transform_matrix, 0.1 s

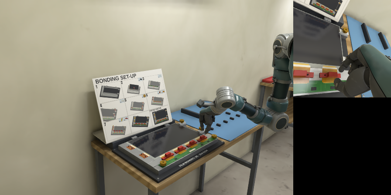R 367 -217 85, 2 -3 -100, 21 -98 3, 7, tips 16 31 123, 16 61 123, 6 44 73, -10 40 65, -21 39 59. Base. Camera 693 796 565, -5 -95 -30, -100 5 1
matrix: 0.977 0.214 0.021 0.367 0.215 -0.976 -0.029 -0.217 0.015 0.033 -0.999 0.085; gripper: 0.007; thumb: 0.016 0.031 0.123; index: 0.016 0.061 0.123; middle: 0.006 0.044 0.073; ring: -0.010 0.040 0.065; little: -0.021 0.039 0.059
base: 0.000 0.000 0.000

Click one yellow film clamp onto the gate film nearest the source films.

matrix: 0.995 0.103 0.016 0.321 0.103 -0.994 -0.038 -0.253 0.012 0.040 -0.999 0.084; gripper: 0.011; thumb: 0.015 0.025 0.125; index: 0.015 0.067 0.125; middle: 0.006 0.044 0.074; ring: -0.010 0.040 0.066
